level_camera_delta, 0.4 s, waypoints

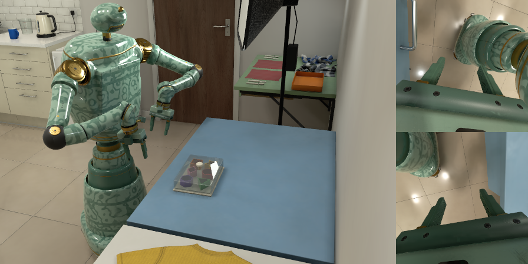R -281 794 1459, 12 99 4, 95 -10 -30, 71. L -215 815 1753, -21 97 -12, -93 -16 34, 69. Base. Camera 1638, -1 43 90, 100 2 0

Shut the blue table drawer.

done
